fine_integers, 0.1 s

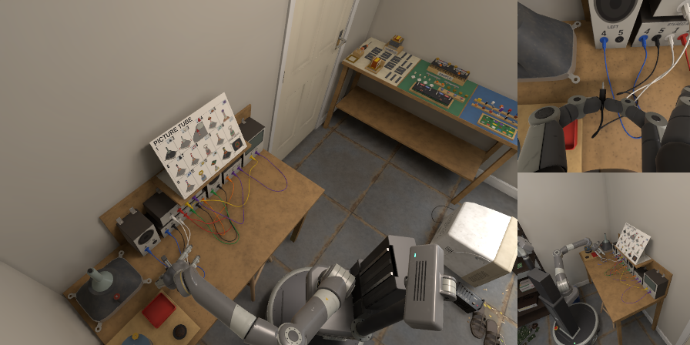R 782 28 124, 48 -34 -81, -62 -78 -4, 4, tips 0 -16 158, 30 126 156, 0 11 160, -30 126 155. Camera 449 423 1460, 0 -59 -81, -99 -10 7
78203,2790,12380,26733,-9567,8823,373,0,-1644,15837,3034,12609,15571,0,1059,16044,-3034,12633,15510

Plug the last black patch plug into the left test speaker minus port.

82157,256,11033,27207,-8865,9573,0,0,602,14215,3034,12622,15563,0,-2316,13262,-3034,12630,15515
